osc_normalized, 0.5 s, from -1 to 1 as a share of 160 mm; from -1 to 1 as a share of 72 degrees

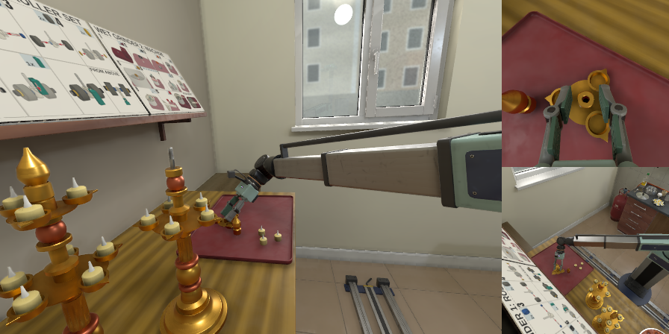R 714 -600 36, 61 43 -67, 58 -82 0, 37. Camera 474 121 403, 19 -95 -25, -98 -18 -6

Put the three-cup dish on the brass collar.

[0.000, 0.000, -0.005, 0.000, 0.000, 0.000, 0.71]
